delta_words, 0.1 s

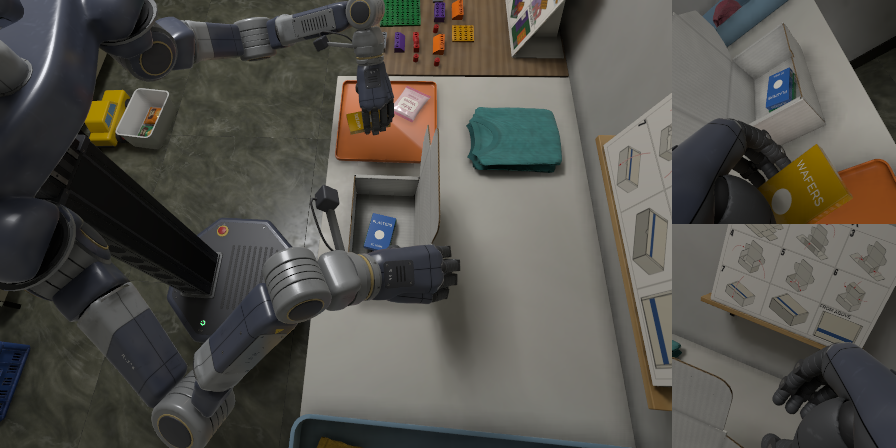R 88 581 185, 30 89 34, 95 -29 -8, 26, tips 15 26 124, 21 67 125, 4 67 125, -13 68 122, -27 70 109. L 14 778 604, -1 100 1, -13 -1 99, 49, tips 16 -14 124, 21 -78 125, 4 -78 125, -13 -77 121, -27 -73 109. Base. Camera 901, -8 92 39, 100 8 0

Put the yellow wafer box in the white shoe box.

R right 0 open 1t500500500i500500500m500500500r500500500l500500500 L right 8 up 7 near 14 ccw 10 close 14t501478496i499513498m500507498r500503499l500500500 B500500500
